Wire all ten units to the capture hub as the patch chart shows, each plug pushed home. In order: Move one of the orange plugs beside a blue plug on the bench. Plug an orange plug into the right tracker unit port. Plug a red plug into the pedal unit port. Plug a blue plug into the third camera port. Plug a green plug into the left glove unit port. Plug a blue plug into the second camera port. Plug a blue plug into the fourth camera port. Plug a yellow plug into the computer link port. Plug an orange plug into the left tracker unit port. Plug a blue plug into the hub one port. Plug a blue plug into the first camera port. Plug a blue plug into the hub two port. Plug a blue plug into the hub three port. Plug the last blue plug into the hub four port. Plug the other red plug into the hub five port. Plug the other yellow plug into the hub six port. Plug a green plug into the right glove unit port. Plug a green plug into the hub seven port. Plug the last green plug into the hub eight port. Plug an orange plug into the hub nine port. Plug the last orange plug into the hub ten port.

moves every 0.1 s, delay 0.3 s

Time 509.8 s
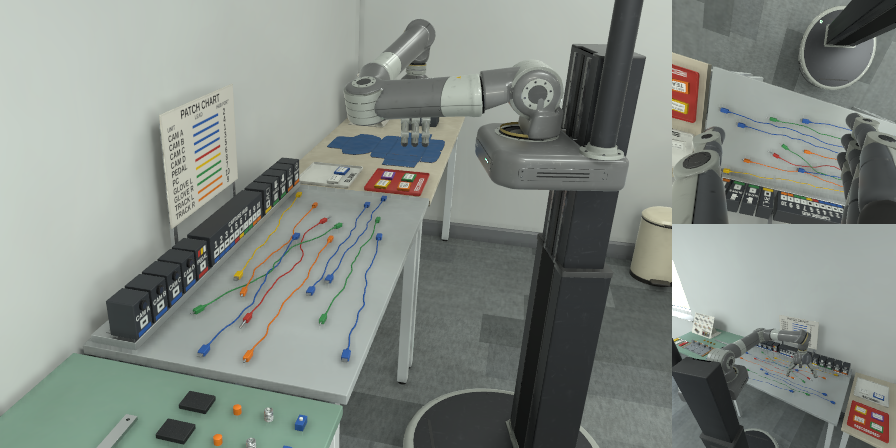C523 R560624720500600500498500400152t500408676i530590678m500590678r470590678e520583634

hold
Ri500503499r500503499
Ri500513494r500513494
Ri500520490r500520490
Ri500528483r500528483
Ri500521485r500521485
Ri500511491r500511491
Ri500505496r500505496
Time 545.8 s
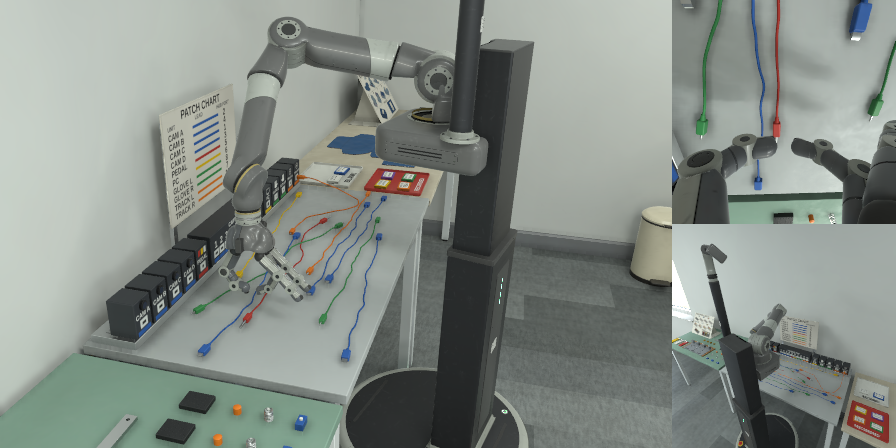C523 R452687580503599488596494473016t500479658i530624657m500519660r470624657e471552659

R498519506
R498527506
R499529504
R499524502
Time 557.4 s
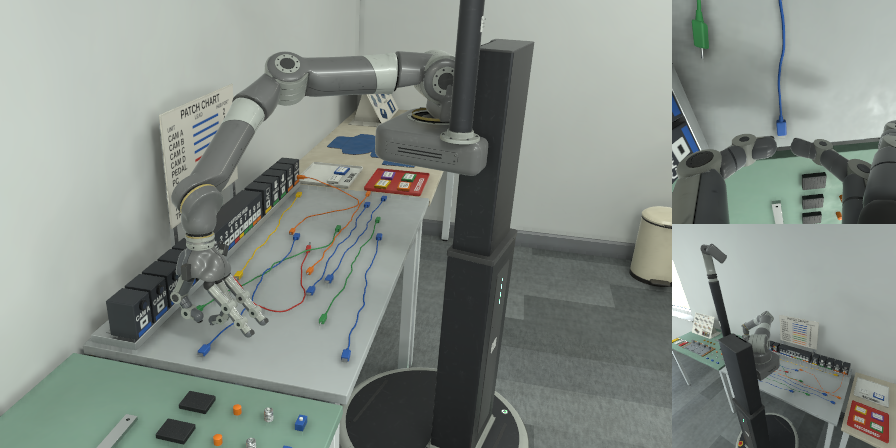C523 R431686545502599488593494463016t500479658i530625657m500518660r470625657e471569629

R499499501500500500500
hold
hold
R501510505500498500500
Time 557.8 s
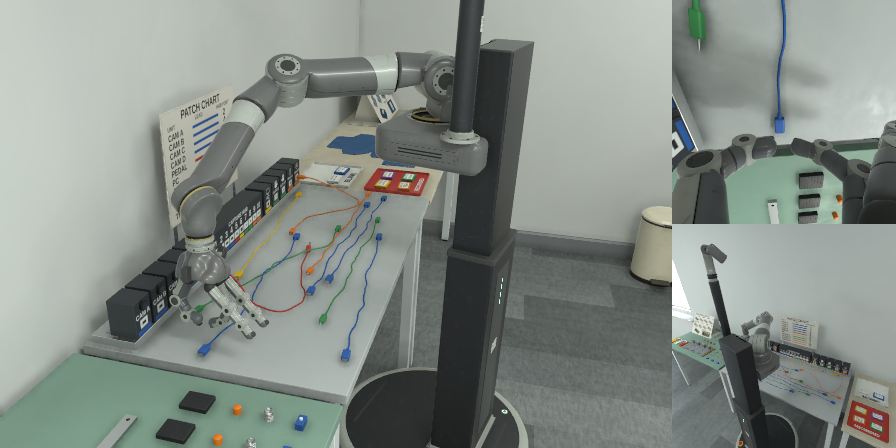C523 R431686545502599488593494464016t500479658i530625657m500518660r470625657e472570629

R502521509500496500500
R502528509500495500500
R502530507500496500500
R501524504
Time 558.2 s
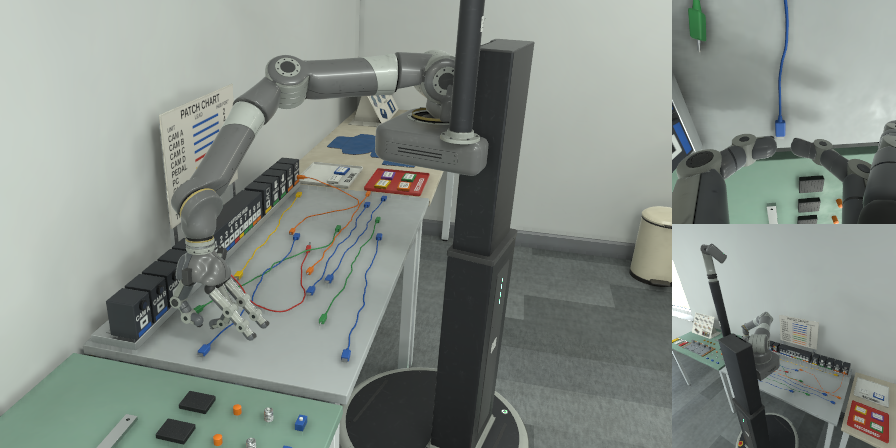C523 R431691546502599488594494467016t500479658i530625657m500518660r470625657e471572629

R500515501e501514499
R500508499
R500505499
R500502499
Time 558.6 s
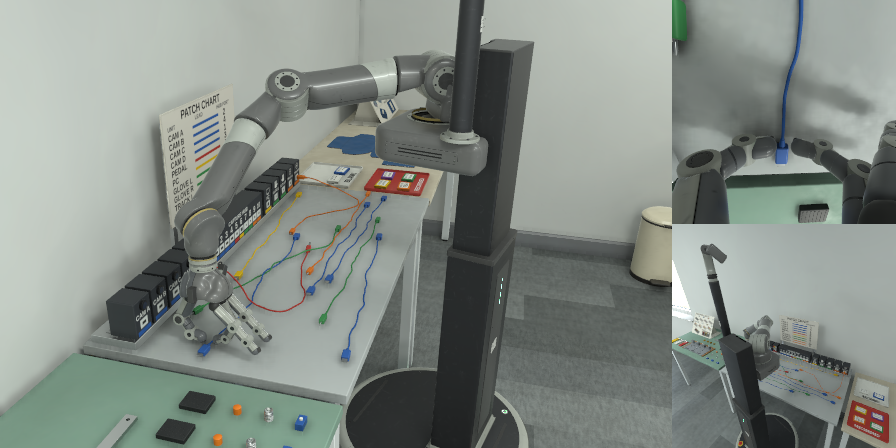C523 R432701548503599488595494471016t500479658i530625657m500518660r470625657e472580628

hold
R500501500
Rt500501500
hold
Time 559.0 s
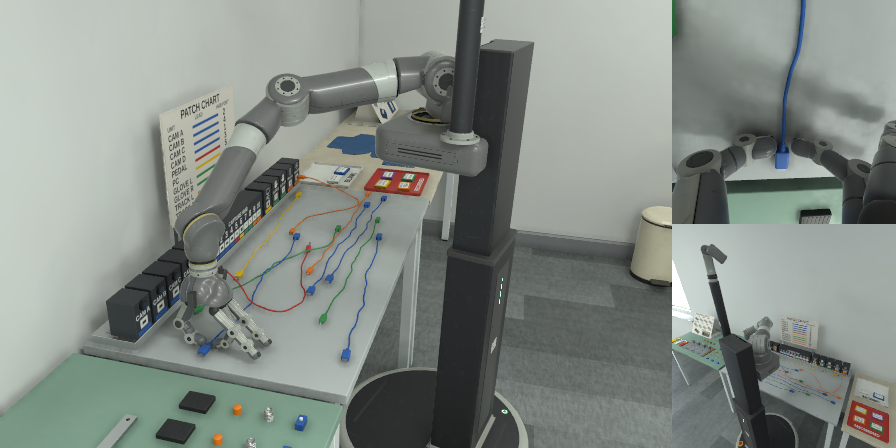C523 R432703548503599488595494470016t500479658i530625657m500518660r470625657e472581628

Rt500500501
Rt500504501m500496500
Rm500495500
Rt500504500m500495500
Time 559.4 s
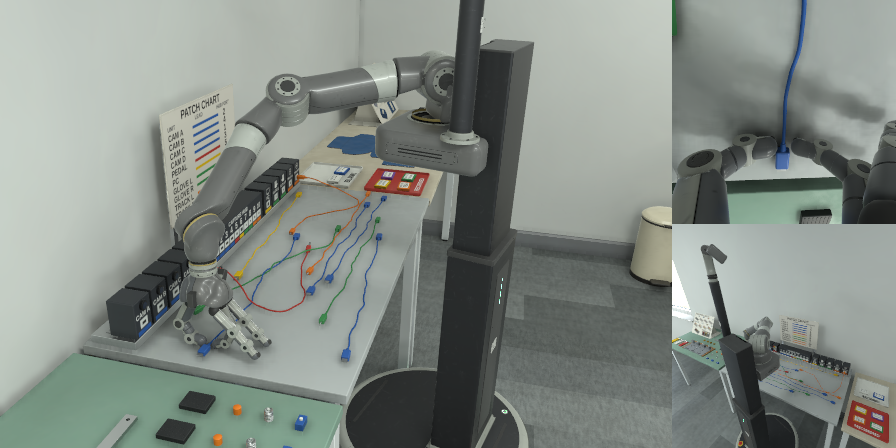C523 R431703548502599488595494470016t500480657i530625657m500518660r470625657e472581628

Rt500504500m500495500
Rm500495500
Rt500503500m500495500
Rt500504500m500495500
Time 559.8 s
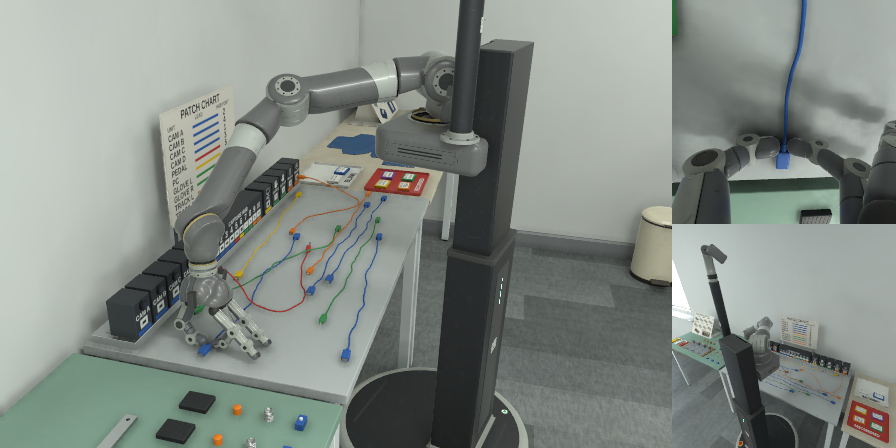C523 R431703548502599488595494470006t500484658i530625657m500513660r470625657e472581628

Rt500499500m500499500
Rt500501499i500499501m500496498r500498502
Rt500503498i500496503m500494496r500494505
R500499500i500494505m500494497r500493506
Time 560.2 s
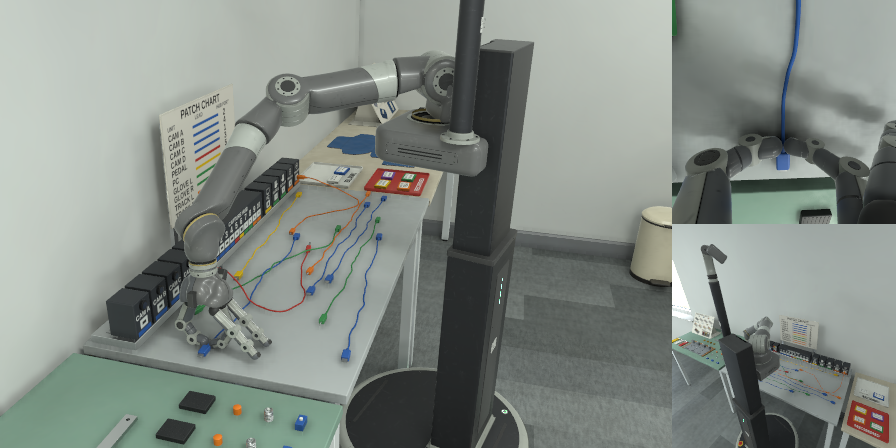C523 R432703548503599488595494470001t500486658i530625657m500510661r470625657e472581628

R500488500i500494505r500492506
R500475499499501500500i500492506r500492506
R498461496498504501500i500493505r500493505
R497452492496508501500i500493505m500494497r500492505
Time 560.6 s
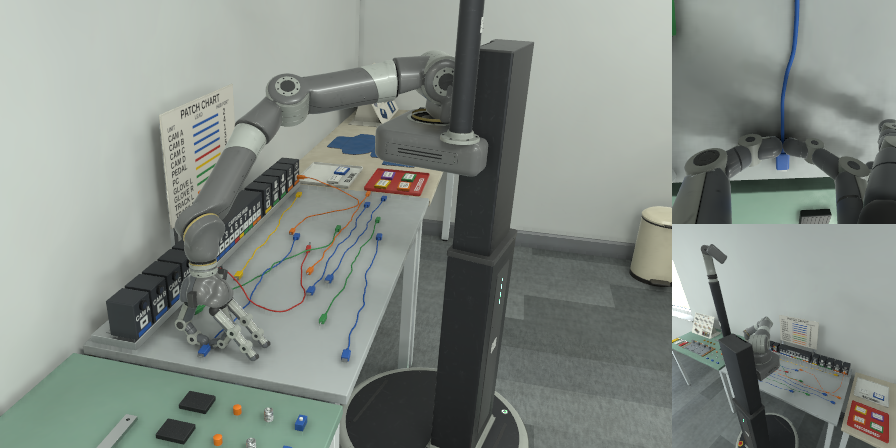C523 R432701548503599488595494470000t500486658i530619662m500509660r470618662e472580628

R496445487494512502500t500504498i500492505m500494496r500492505e498465517
R496443484493514503500i500492505m500493496r500492505
R496442483492515503500t500505498i500492505r500492505
R496443482492515504500i500492505r500492505
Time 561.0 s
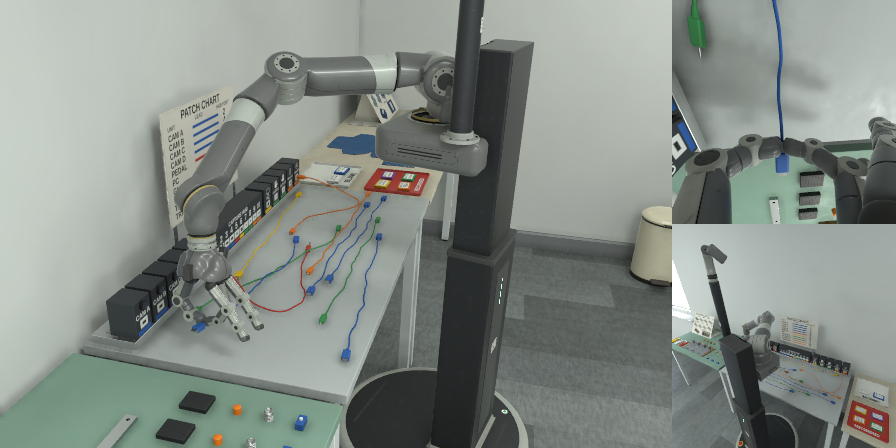C523 R430681544498598482591494460000t500486657i530610668m500508660r470609669e471565634

R495443482493515504500i500493504r500493504e506465506
R495443483493516504500e508465503
R495443484493516505500e511462500
R496444485494516506500i500498501m500492496r500498500e513463497
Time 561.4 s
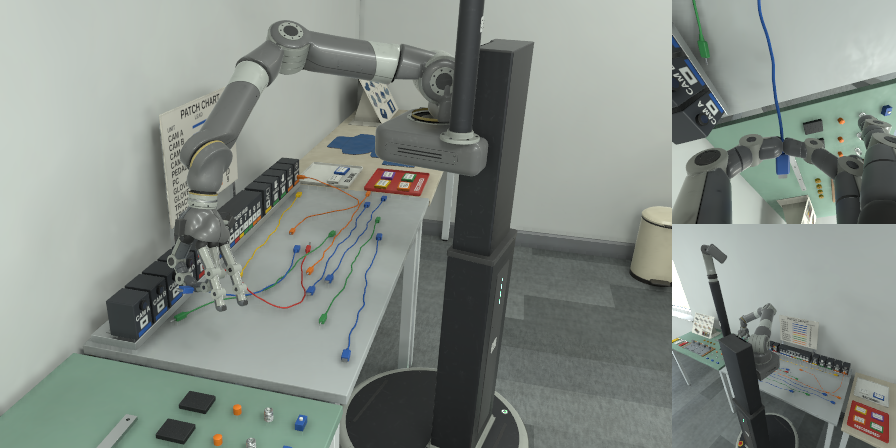C523 R428655536487595472580494440000t500487658i530601674m500508660r470599675e472548638

R497450492495521505500e515464495
R498463502496525503500i500498501r500498501
R501496519499524499500
R504528534502521494500
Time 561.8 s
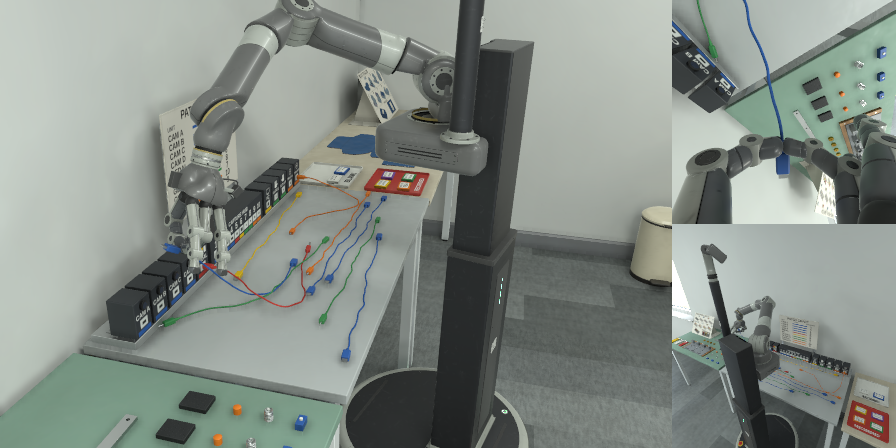C523 R426630530471591469560492420000t500487658i530598675m500508660r470596676e478531637

R504544540502518492500
R504545540502516492500e491515512
R506545540502516491500
R506545540501516491500
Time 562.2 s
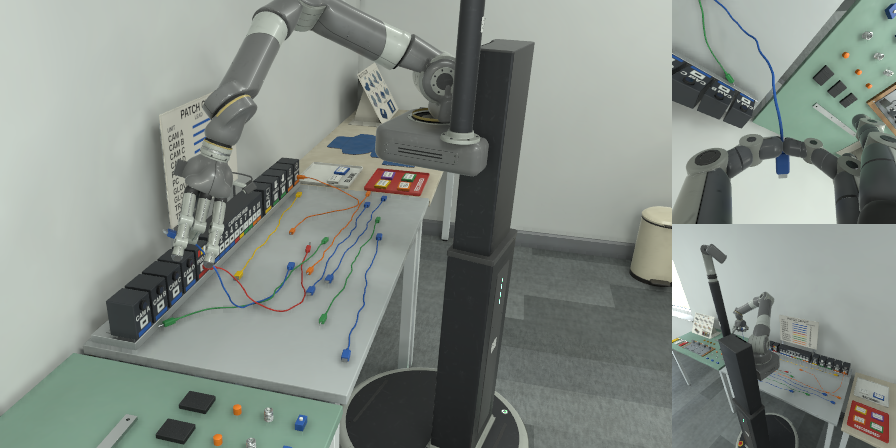C523 R427638542468593480530490405000t500487658i530597676m500508660r470595677e480528638

R505545540500516491500
R505544539499516492500e490523519
R505544539499515492500
R503544538499515492500
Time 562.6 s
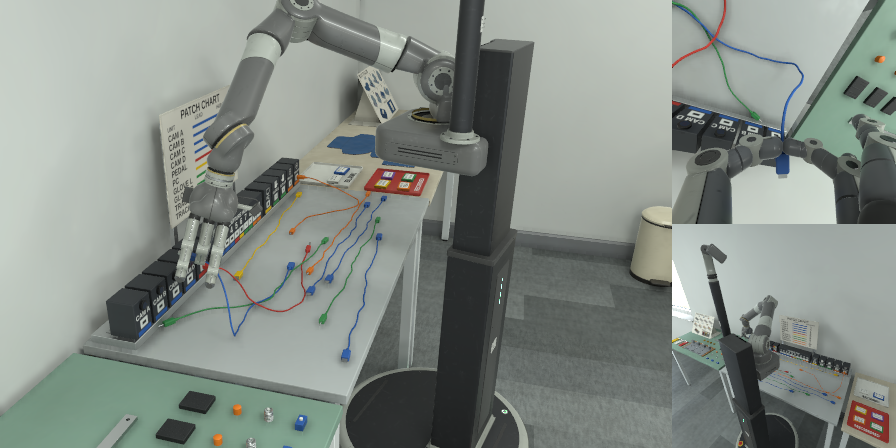C523 R429658560477597489504489401000t500487658i530597676m500508660r470595677e475536645

R492543535498513493500
R482539530498509495500
R478529521499505498500
R479519512500502499500e497523505
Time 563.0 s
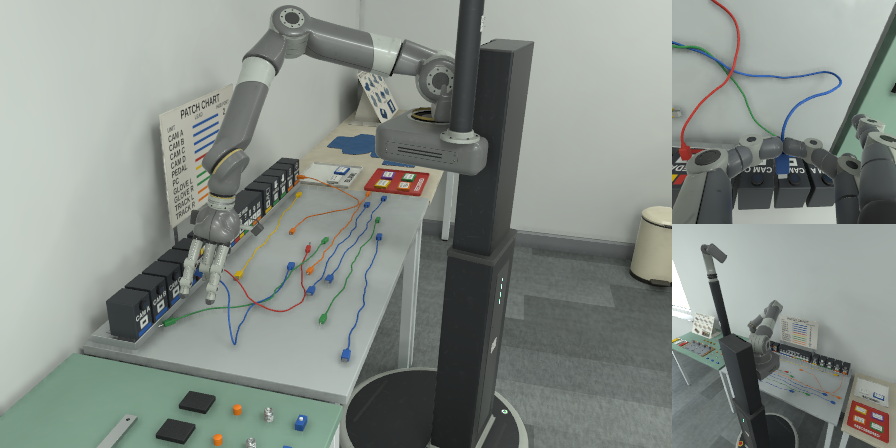C523 R429678577486599491480488403000t500487658i530597676m500508660r470595677e471548653

R484511506
R490506503
R495502501
R498500501
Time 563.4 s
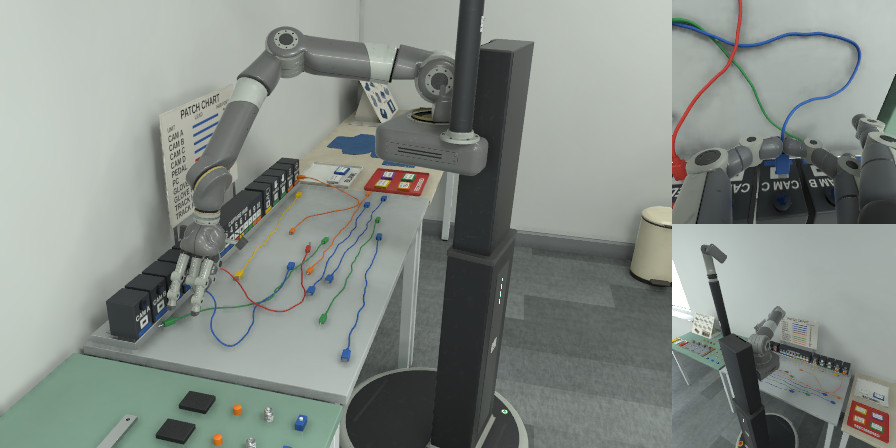C523 R420688584489599491475488404000t500487658i530597676m500508660r470595677e470559656

R499500501500500501500
hold
hold
hold
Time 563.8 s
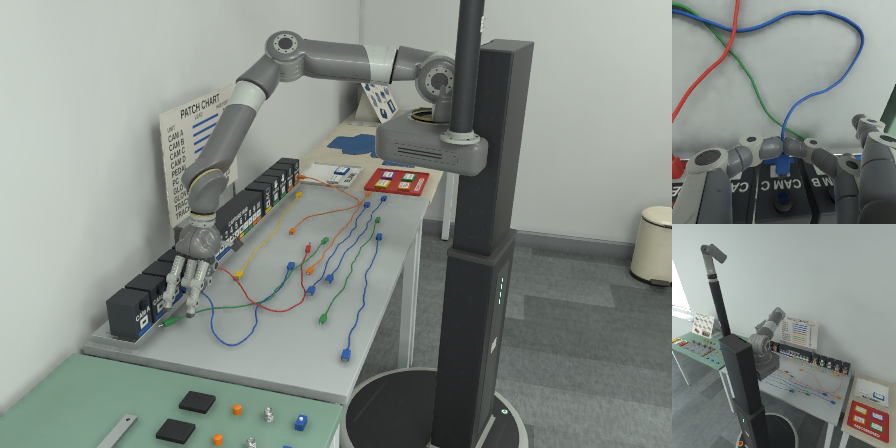C523 R419689584488599491475488404000t500487658i530597676m500508660r470595677e470560656

R500501500
R499503501499500499500
R498504501498499499500
R498505502
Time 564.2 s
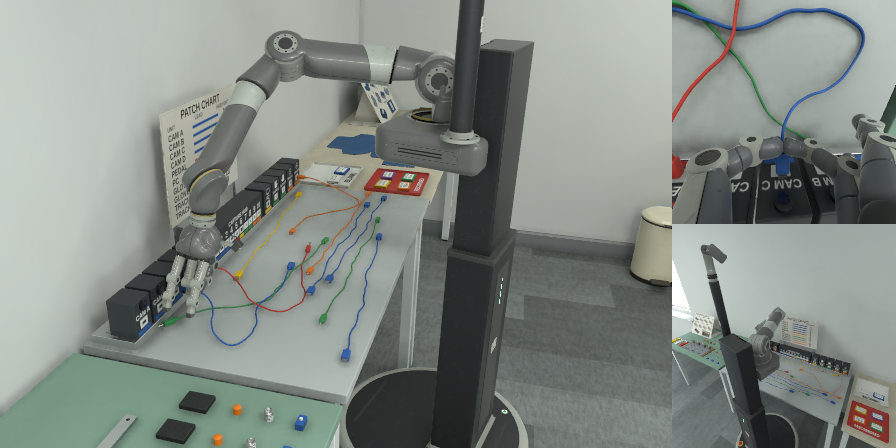C523 R419689584488599491475488404000t500487658i530597676m500508660r470595677e470560656

R499505502499499499500
R498505501
R497504501499500499500
R498504501
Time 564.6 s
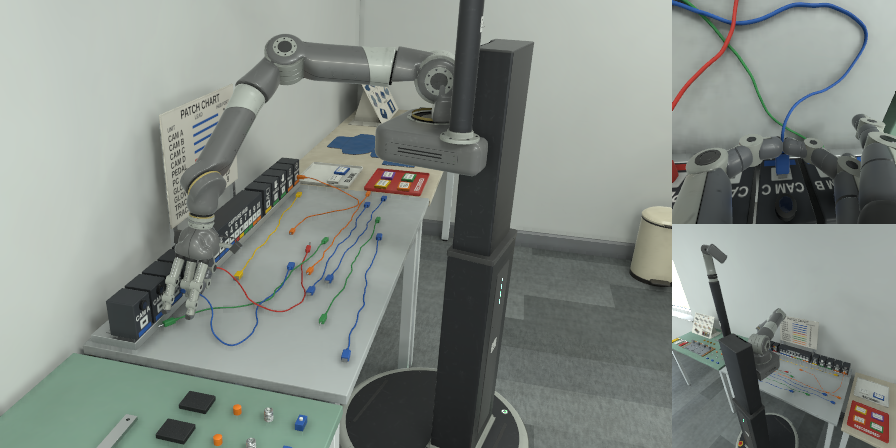C523 R418691585490599489476486404000t500487658i530597676m500508660r470595677e469563657

R498504501499499499500
R497504500
R496503500
R498503500i500499500
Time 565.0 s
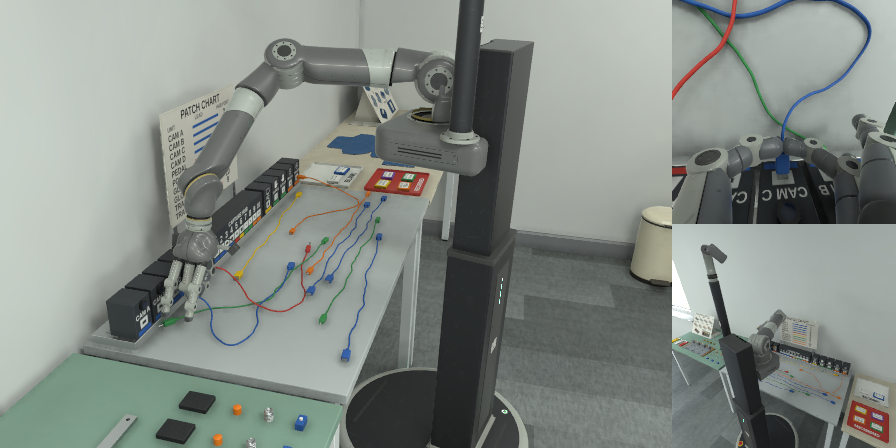C523 R417693585492599487476486404000t500487658i530597676m500508660r470595677e469566658

R497502501t500503498m500495497
R497500502501500500500t500502499i500503498m500496498r500504497
R496498501502500500500t500503499i500506497r500507496
R496495501503501502500m500495497
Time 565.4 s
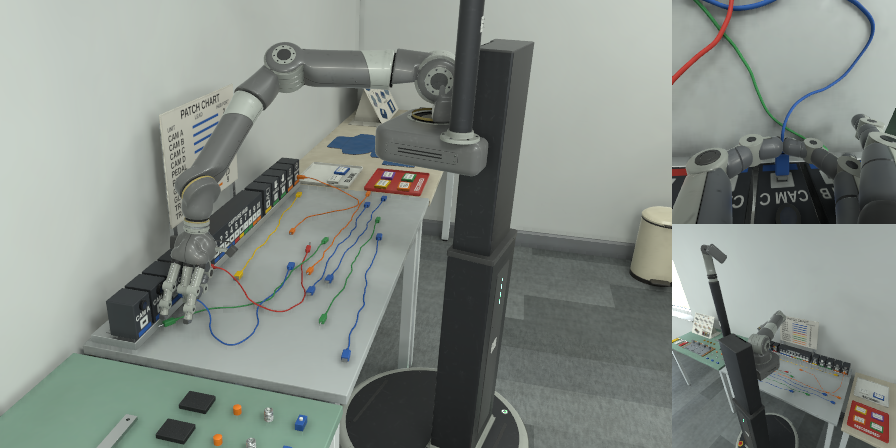C523 R416695585492599487477486404000t500487658i530596676m500508660r470595677e469567657

R496494501503501504500t500504498i500501499m500494497r500502499
R495493501502500504500i500497501m500493496r500498501
R495493501503500504500t500505497i500496502m500492495r500496502
R494493501504499504500i500496502r500496502
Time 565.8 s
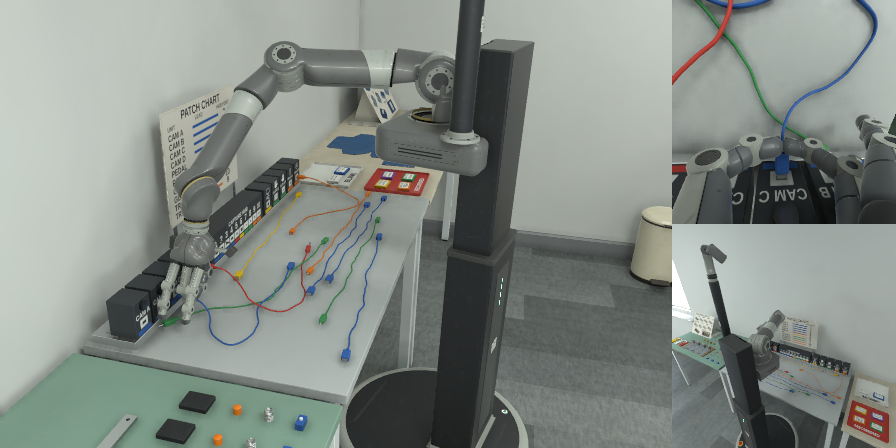C523 R415694585489599491476488404000t500486658i530601673m500508661r470601673e469565654

R493494502503498504500t500506497r500496502
R492495503500497503500
R491497503498496502500
R491498504498496501500
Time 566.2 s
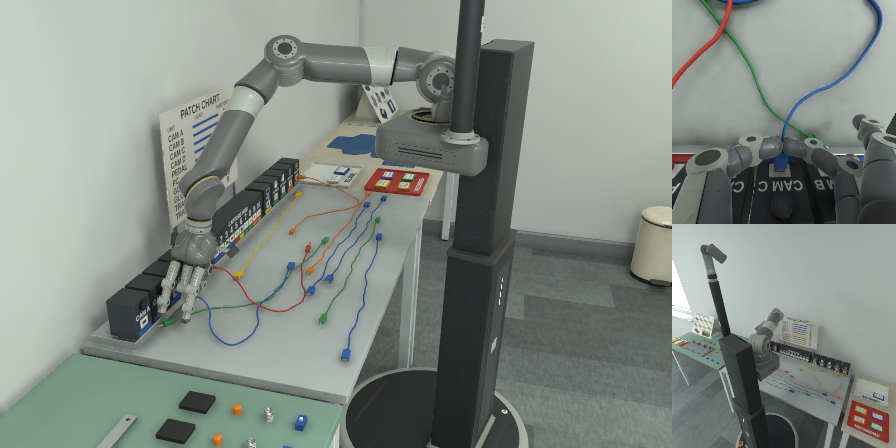C523 R415692585485599495478491403000t500486659i530596675m500508661r470597675e469561652

R490498504499497501500
R490499504
R492499503
hold
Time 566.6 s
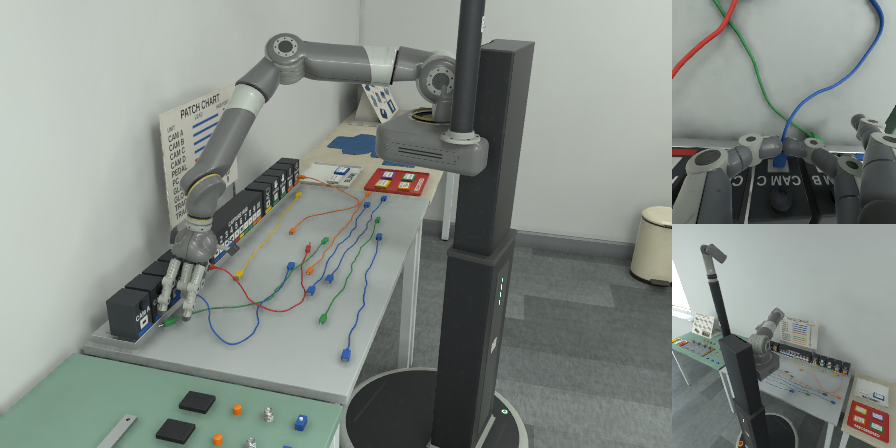C523 R413691585484598491483489402000t500486659i530596676m500508661r470595676e469561654

hold
R497498502501499500500
R501498500t500503497i500508496m500497497r500508496
R501499500t500497498i500517491m500505498r500520489
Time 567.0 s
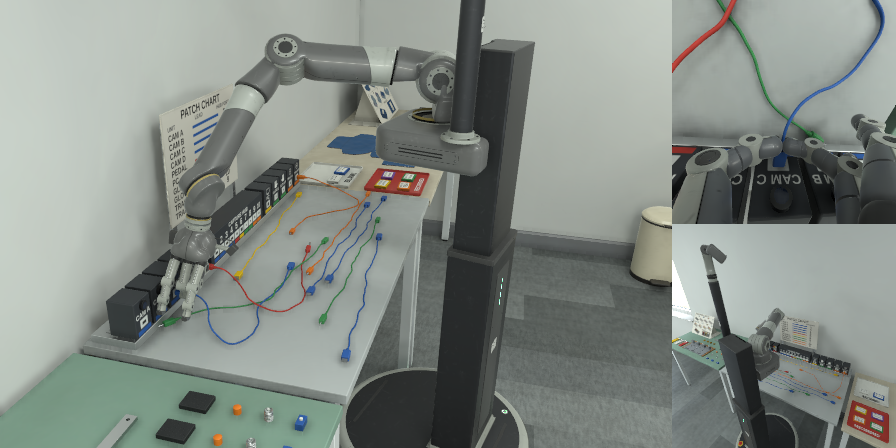C523 R413691585484598491483489402000t500486659i530596676m500508661r470595676e469562654

Rt500494499i500526484m500510500r500519489
Rt500493500i500521485m500511501r500516489
R501498501t500494500m500507501r500513490
R505488502500502500500t500497500r500510492e501492507
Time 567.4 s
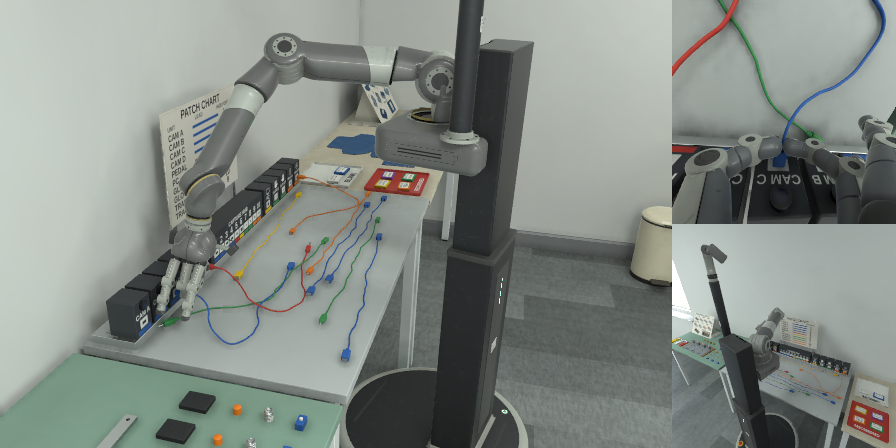C523 R414691585484598492484489402005t500484658i530612667m500512659r470611667e469561654

R512478505500505500500t500499500i500502498e503480510
R525478516500513500500e506468513
R537485528500523499500t500501500e508465516
R540489535501528498500e510467518
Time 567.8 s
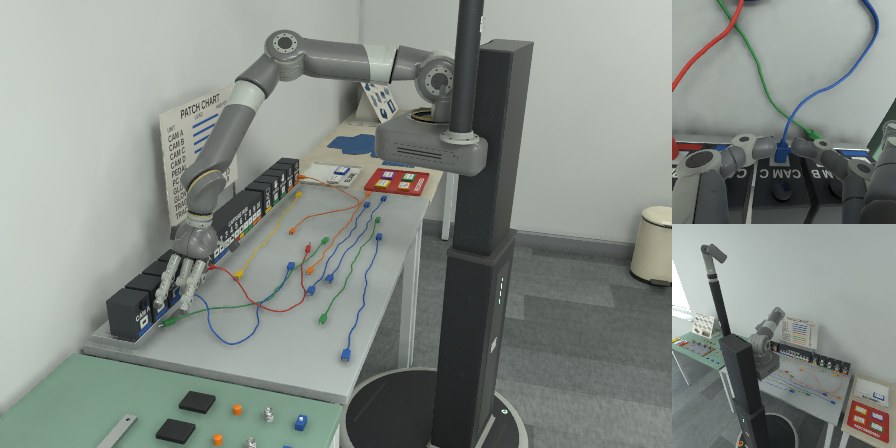C523 R416686586483598492480489403017t500479658i530624657m500519660r470625657e470556656

R540491538501529498500e510472517
R540494538501529498500e510477518
R539498538501529498500
R538502539500530498500
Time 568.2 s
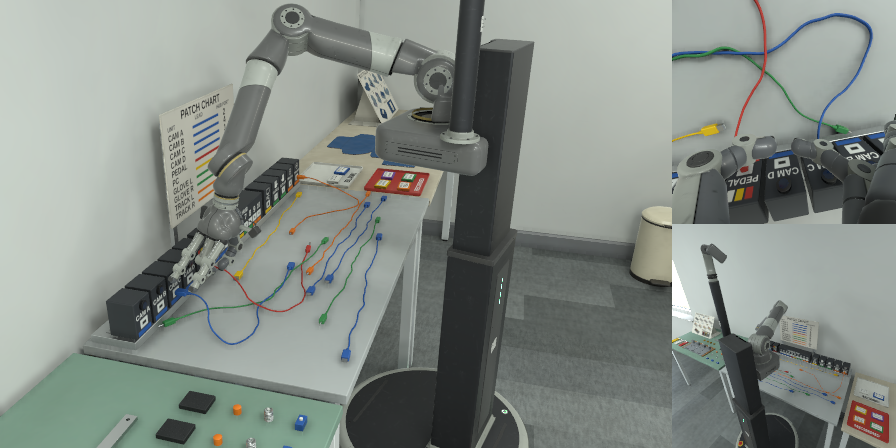C523 R433680601483598499444490418017t500479658i530624657m500519660r470625657e474541664

R537505539500530498500
R536507540500530497500
R535509540500529497500e508501527
R532509536500527498500e508504528
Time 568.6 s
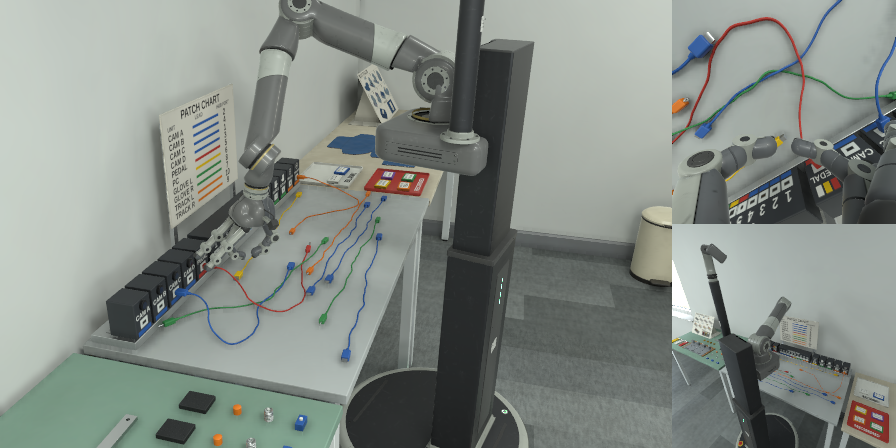C523 R450680618486599506413491452016t500479658i530624657m500519660r470625657e478534673

R529509531500524499500
R524508524500519499500
R519507518500514499500
R512504512500509499500
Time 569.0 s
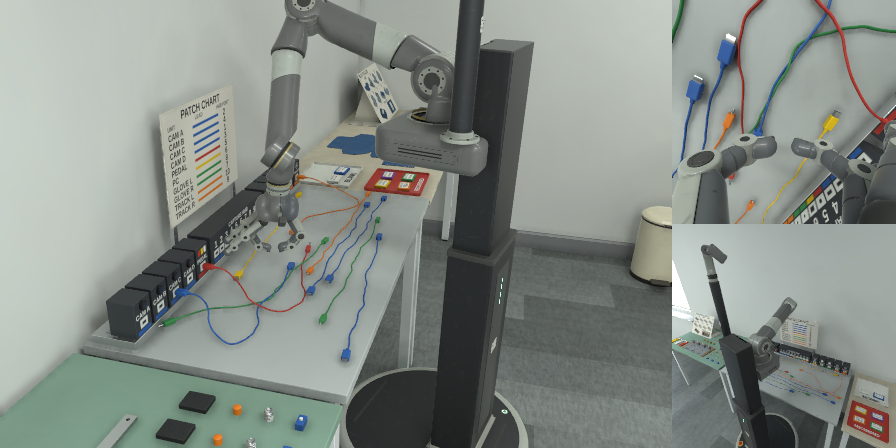C523 R464684635492599510401493492016t500479658i530624657m500519660r470625657e482535684

R507502507500505499500
R504501503
R502501502500501500500
hold
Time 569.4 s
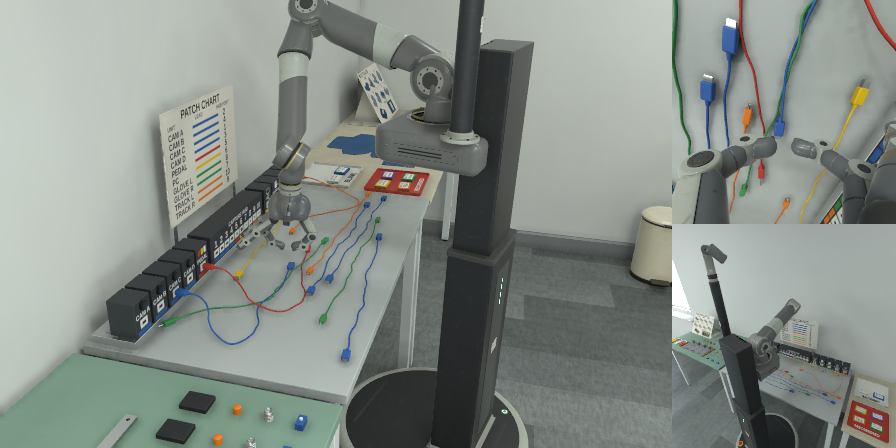C523 R470686641495599510400494508016t500479658i530624657m500519660r470625657e484537690

hold
hold
R498509498501502501500t500501499m500498499
R497518496501503503500t500503499i500496504m500495498r500498502
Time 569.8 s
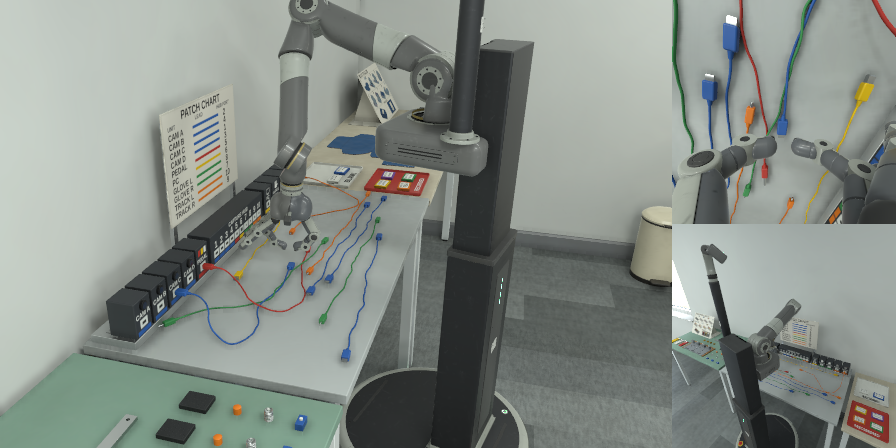C523 R471687641495599510401494509016t500479658i530624657m500519660r470625657e484537690

R498525495501503503500t500501500i500500501m500499500r500499500
R498527496500503503500t500502499i500497502m500497499r500498501
R499521498t500499500i500501499m500499500r500501499
R500513499500500501500t500500501i500503497m500501501r500503497
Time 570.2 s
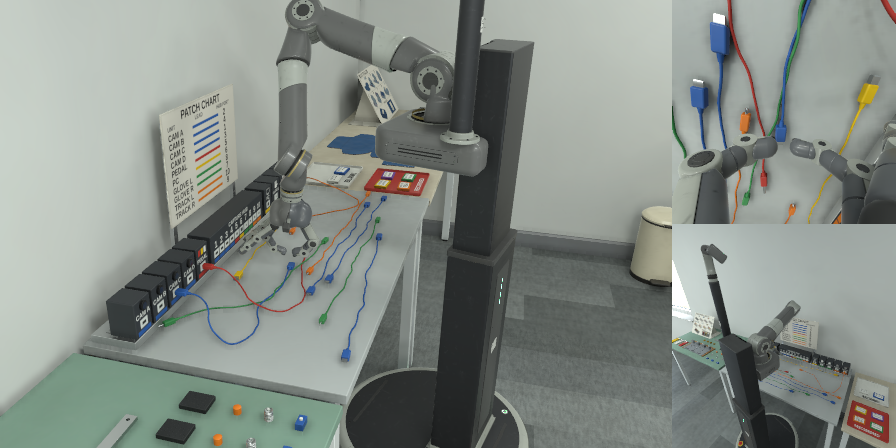C523 R470694640493599512401491512012t500481657i530623658m500516659r470623658e480544688

R500507500t500500501i500505496r500503497
R500504500i500505496r500505496
R500504501i500503497
R498504501i500501499r500505496
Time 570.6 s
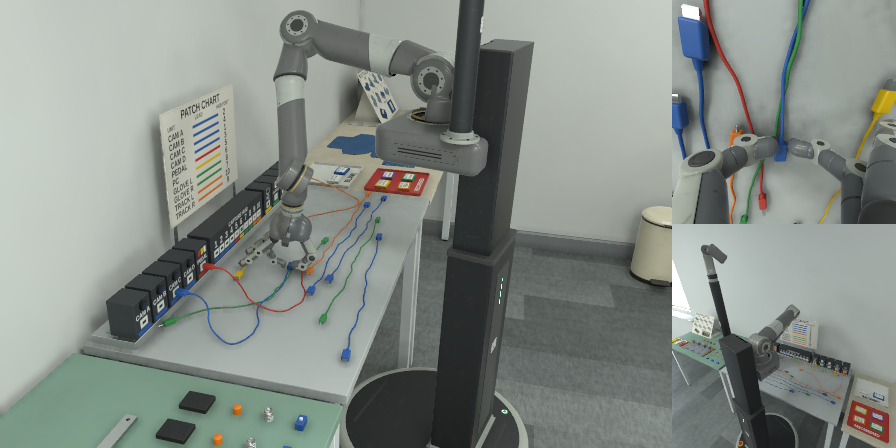C523 R469700639491599512401489514012t500482657i530622659m500516660r470619662e478551687

R494503501t500498503r500504496
R489503502i500503497
R488501502t500499501i500502498
R490500502r500501499
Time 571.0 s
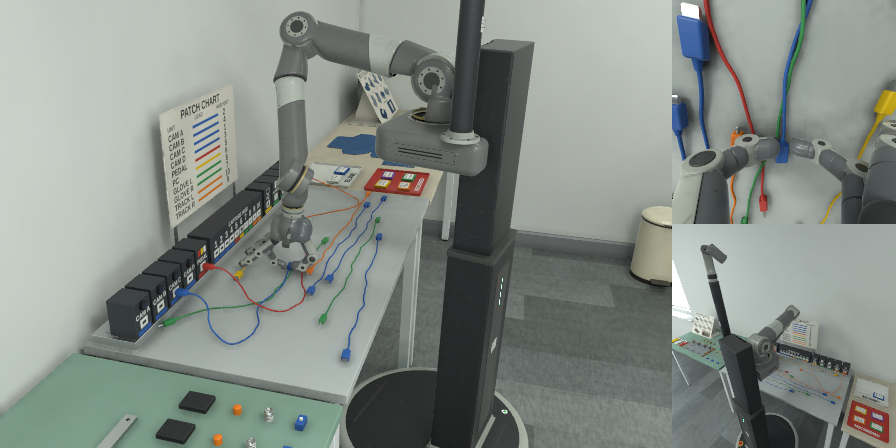C523 R468701639491599512401489513012t500482657i530623659m500517660r470623658e478551687

R495502501i500503497
R501504500i500503497
R503503500
Rt500499501
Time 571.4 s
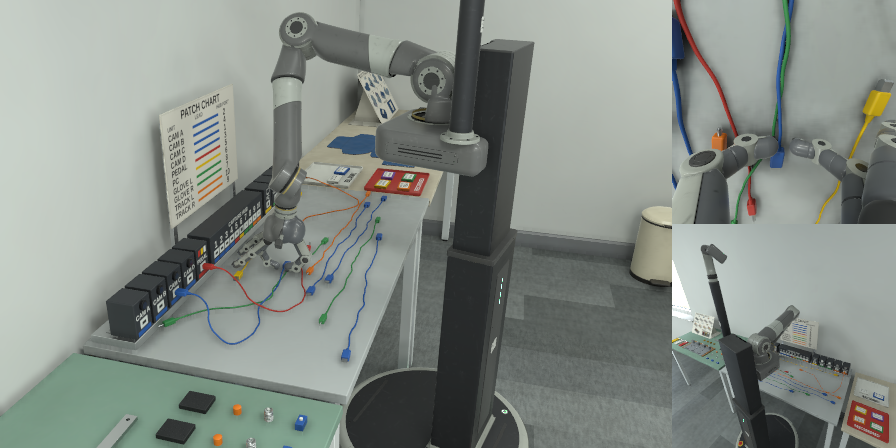C523 R464702640491599512401489514013t500481658i530622659m500517660r470625657e478552687

hold
hold
R500498500t500490502m500506500
R500494500t500489502
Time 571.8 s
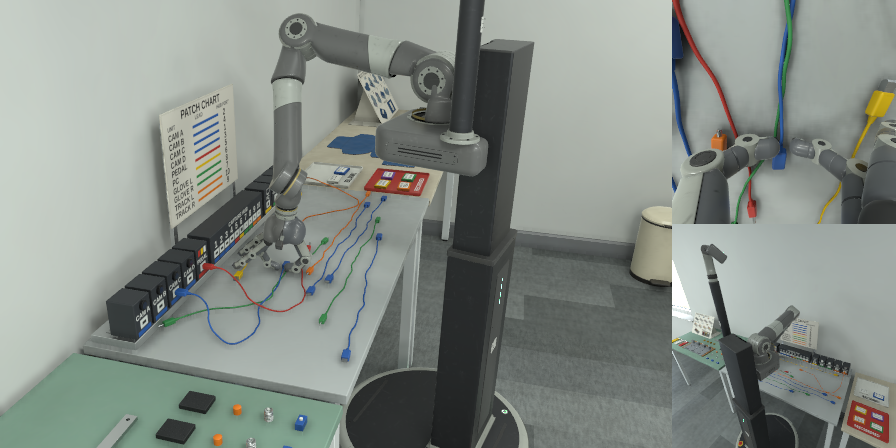C523 R465702640491599512401489514011t500483656i530622659m500517660r470625657e478552687

R501492504t500489502
R503493508500501500500t500497500
R504496511500502500500t500501500
R504499512500502500500
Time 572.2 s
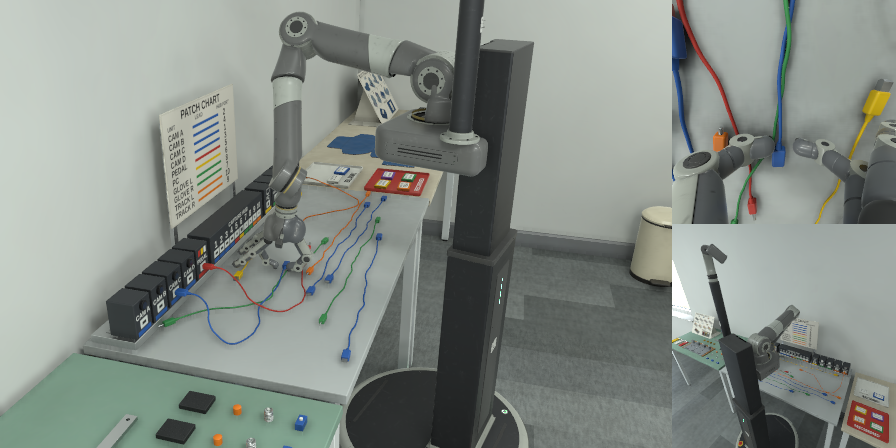C523 R465700641491599512401489513026t500474658i530622659m500522660r470625657e478550687

R503502511t500502500
R503505508500501500500
R502505504
R500503501
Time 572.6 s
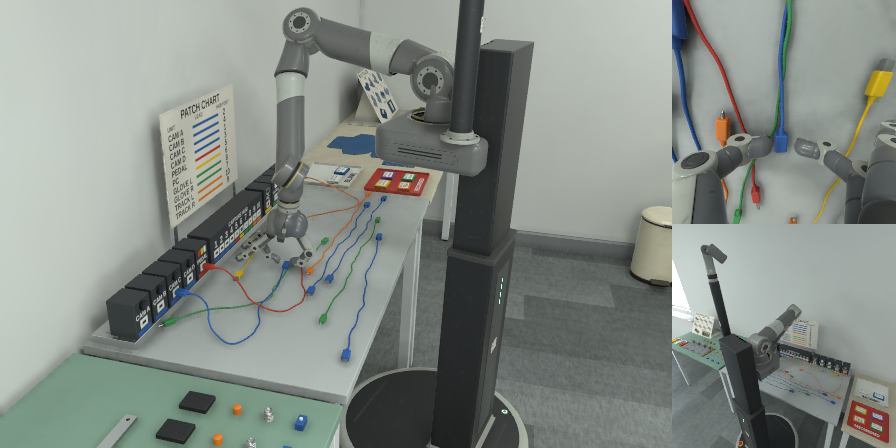C523 R467700646491599512402489516025t500474658i530622659m500523660r470625657e480549691

hold
hold
hold
Rt500505500i500503498m500495500
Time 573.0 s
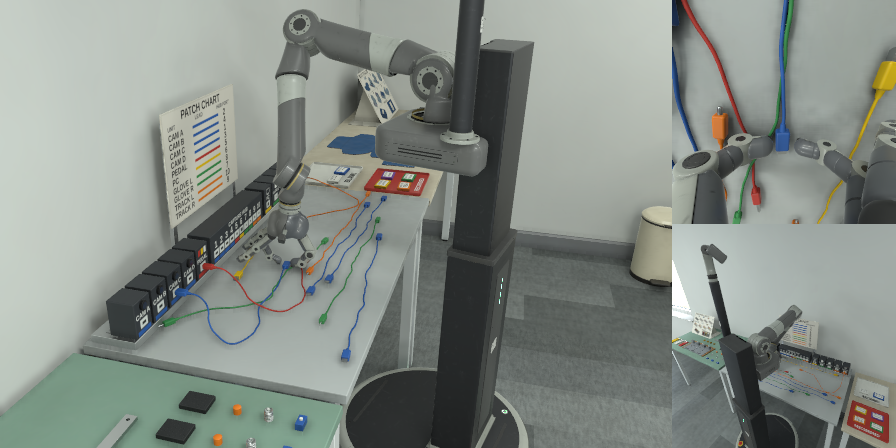C523 R467701647491599512402489517025t500475658i530622659m500523660r470625657e480550692

hold
Rm500495500
Rt500504500m500495500
Rm500495500
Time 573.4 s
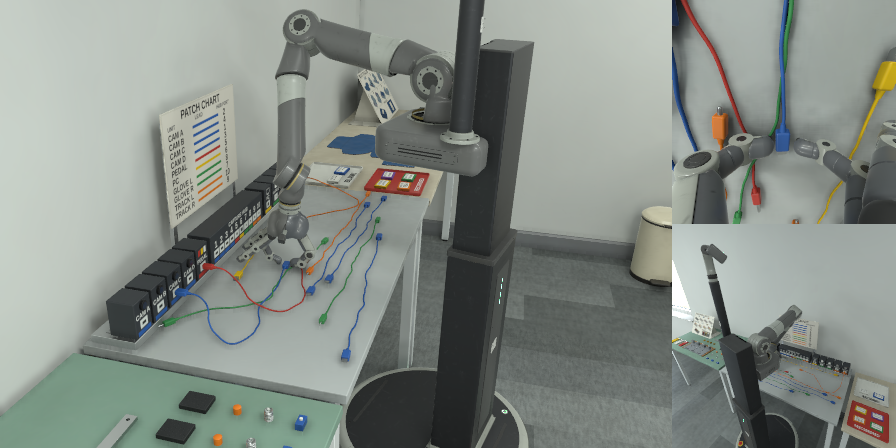C523 R467701647491599512402489517019t500478658i530623658m500520660r470625657e480550692

Rt500503500m500495500
Rt500501499i500499501m500497499r500499501
Rt500503498i500495504m500494497r500495505
R500496500i500493506r500493506
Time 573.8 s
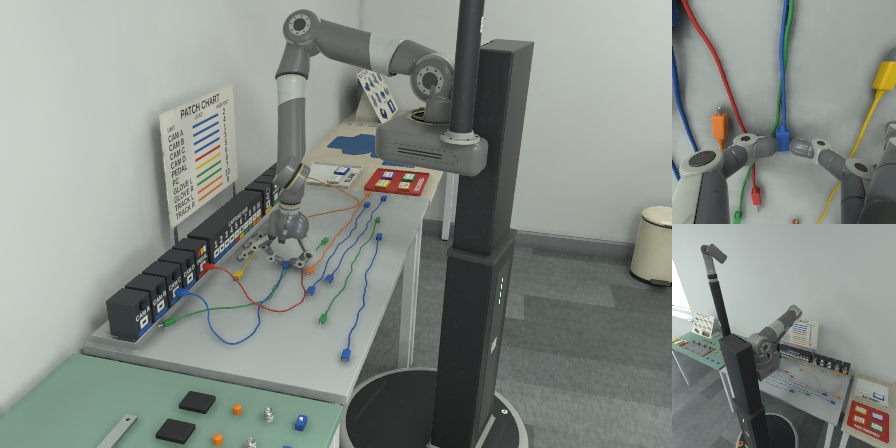C523 R467701647491599512402489517013t500480659i530625657m500516661r470625657e480550692

R500486500t500503498i500492506m500494497r500493506
R503480498500502500500t500503498i500492506m500494497r500494505
R509480495500505499500t500504498i500492506m500493497r500492506
R515486493500509498500i500492505
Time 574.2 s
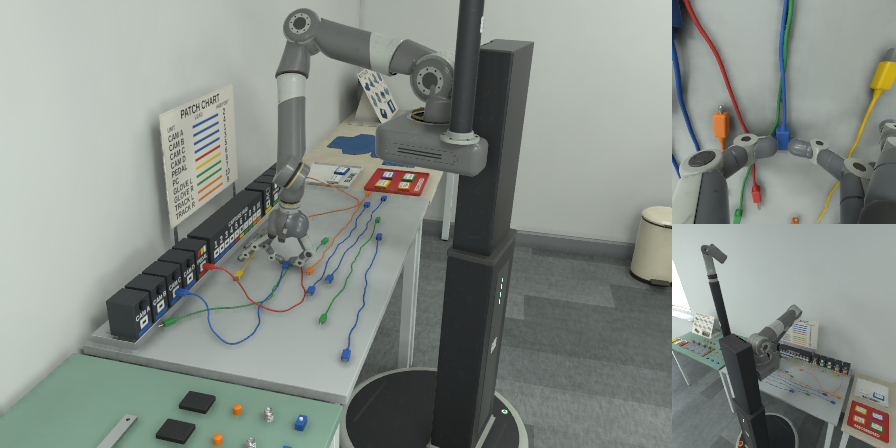C523 R467698647491599512402489517011t500481658i530618662m500514660r470619662e481547692

R519494491500512498500t500505497i500492505m500492496r500494504
R521499491500514499500t500506497i500492505r500493504
R522501491499514499500i500492505m500491496r500493504
R518506493499511499500i500492505r500492505
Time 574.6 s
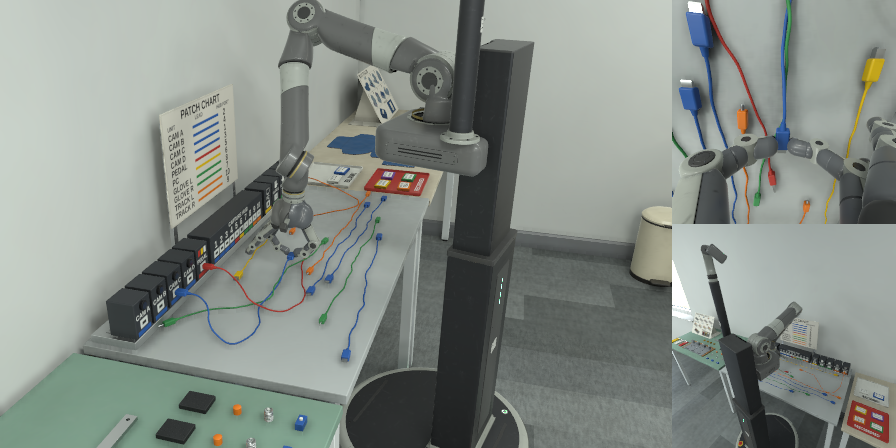C523 R473692644495599513405491529011t500481658i530608669m500514660r470611668e482543692

R510513496500507499500i500492504r500492504
R503516498500504499500
R499514500
R498509501i500498501r500495502
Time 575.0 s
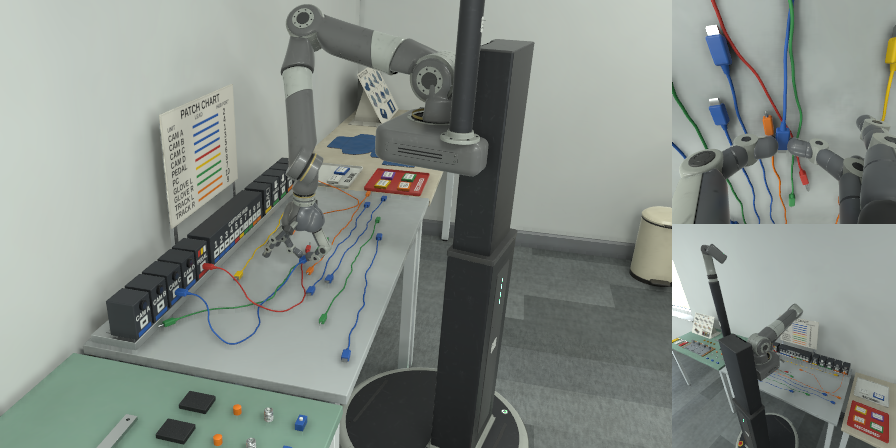C523 R481695641498599513411492545010t500481658i530599675m500514661r470602673e481549693

hold
hold
hold
hold
